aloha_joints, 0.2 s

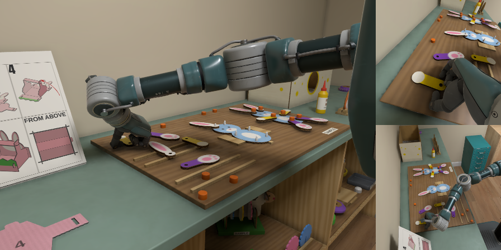R joints 78 -4 -96 47 -135 100 -23, 691 -4 9, 44 -5 -90, -10 -100 0, 22, tips 17 21 106, 17 72 108, 6 43 74, -10 40 66, -21 39 60. Torso joints 619. Base. Camera 19 417 312, 69 -66 -30, -69 -72 1
[1.361, -0.065, -1.674, 0.820, -2.352, 1.737, -0.399, 0.23, 0.017, 0.021, 0.106, 0.017, 0.072, 0.108, 0.006, 0.043, 0.074, -0.010, 0.040, 0.066, -0.021, 0.039, 0.060, 0.619, 0.000, 0.000, 0.000]

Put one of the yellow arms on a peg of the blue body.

[1.360, -0.066, -1.674, 0.820, -2.351, 1.737, -0.399, 0.17, 0.017, 0.027, 0.106, 0.017, 0.067, 0.108, 0.006, 0.043, 0.074, -0.010, 0.040, 0.066, -0.021, 0.039, 0.059, 0.619, 0.000, 0.000, 0.000]
